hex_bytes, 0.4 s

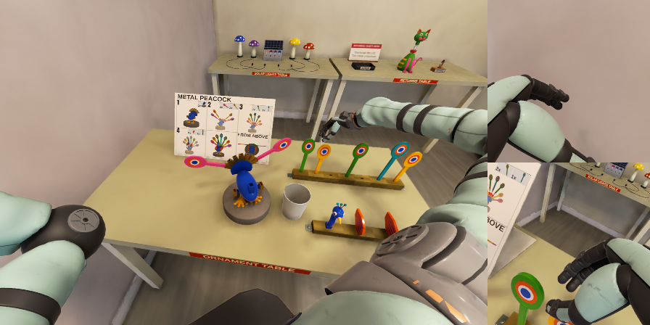R 308 416 596, -44 90 1, 7 2 100, 21, tips 13 23 104, 18 56 105, 3 56 105. L -592 85 72, -69 20 69, 67 -17 72, 81, tips 13 10 103, 18 -89 104, 3 -89 105. Base. Head -28 43. Camera 655, 0 68 73, 100 0 0

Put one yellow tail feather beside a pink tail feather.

60A8329997836E48BCBD9800800800800800800800800800800800800800800800000800800800800800800800800800800800800800800
